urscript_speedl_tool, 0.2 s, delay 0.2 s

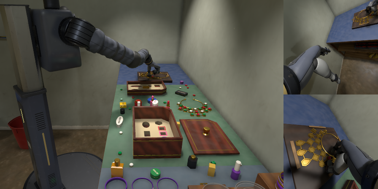R 96 477 1483, 4 100 4, 74 -6 67, 17, tips 17 25 106, 17 69 108, 6 44 74, -10 40 66, -21 39 59. L -454 227 1581, 0 100 0, -73 0 -68, 96, tips 15 12 123, 21 -106 124, 4 -106 125, -13 -107 122, -28 -104 102. Base. Camera 1290, 1 39 92, 100 -2 0

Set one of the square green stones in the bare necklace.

speedl(in_tool([-0.151, -0.108, -0.036, 0.00, 0.00, 0.00]), a=5) # right
rq_move(211) # right
set_thumb([0.000, 0.000, 0.000]) # right
set_index([0.000, 0.000, 0.000]) # right
set_middle([0.000, 0.000, 0.000]) # right
set_ring([0.000, 0.000, 0.000]) # right
set_little([0.000, 0.000, 0.000]) # right
speedl(in_tool([0.000, 0.000, 0.000, 0.00, 0.00, 0.00]), a=5) # left
rq_move(0) # left
set_thumb([0.000, 0.000, 0.000]) # left
set_index([0.000, 0.000, 0.000]) # left
set_middle([0.000, 0.000, 0.000]) # left
set_ring([0.000, 0.000, 0.000]) # left
set_little([0.000, 0.000, 0.000]) # left
set_base([0.000, 0.000, 0.00])
